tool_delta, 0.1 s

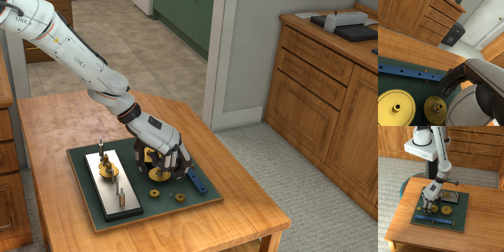R -32 742 944, 1 100 -1, 100 -1 -10, 73, tips 21 19 177, 34 113 178, 9 114 178, -14 57 94, -31 55 85. Base. Camera 792, 4 53 85, 100 -7 0

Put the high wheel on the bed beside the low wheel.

R500500505500500500499t500500500i500500500r500501500l500500499 B500500500
